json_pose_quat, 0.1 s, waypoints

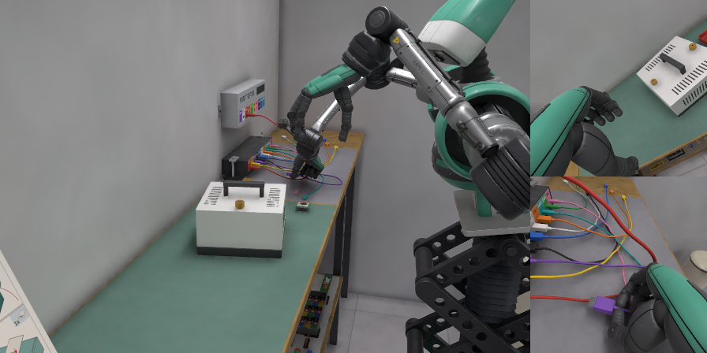R 527 -281 17, 44 -19 -88, -41 -91 -1, 0, tips 18 38 106, 19 54 107, 6 44 67, -10 41 59, -22 41 54. L 373 332 308, 0 0 -100, -100 0 0, 61, tips 15 -9 125, 21 -85 126, 4 -85 125, -12 -86 122, -27 -87 110. Base. Camera 247 1326 538, 22 -93 -30, -97 -23 1
{"right": {"position": [0.527, -0.281, 0.017], "rotation": [0.047, 0.948, -0.203, 0.241], "gripper": 0.000, "thumb": [0.018, 0.038, 0.106], "index": [0.019, 0.054, 0.107], "middle": [0.006, 0.044, 0.067], "ring": [-0.010, 0.041, 0.059], "little": [-0.022, 0.041, 0.054]}, "left": {"position": [0.373, 0.332, 0.308], "rotation": [0.000, 0.707, -0.707, 0.000], "gripper": 0.061, "thumb": [0.015, -0.009, 0.125], "index": [0.021, -0.085, 0.126], "middle": [0.004, -0.085, 0.125], "ring": [-0.012, -0.086, 0.122], "little": [-0.027, -0.087, 0.110]}, "base": [0.000, 0.000, 0.000]}

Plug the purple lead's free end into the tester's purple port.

{"right": {"position": [0.527, -0.279, 0.020], "rotation": [0.048, 0.947, -0.208, 0.240], "gripper": 0.001, "thumb": [0.018, 0.040, 0.104], "index": [0.019, 0.051, 0.106], "little": [-0.021, 0.041, 0.053]}, "left": {"index": [0.021, -0.084, 0.126], "middle": [0.004, -0.084, 0.125], "little": [-0.027, -0.087, 0.109]}, "base": [0.000, 0.000, 0.001]}
